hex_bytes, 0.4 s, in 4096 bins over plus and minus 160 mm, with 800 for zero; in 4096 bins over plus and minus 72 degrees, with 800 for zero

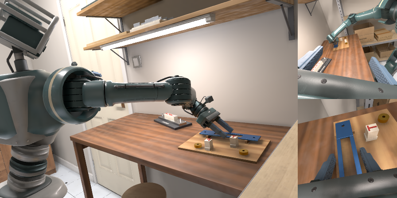R 278 331 851, 59 62 -52, -66 0 -75, 58. L -323 54 1158, 72 20 -67, -67 43 -60, 110. Base. Camera 1266, -2 17 99, 99 15 0

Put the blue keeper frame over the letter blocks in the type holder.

8037FE8037F87F87F8ACA800800800800800800000800800800
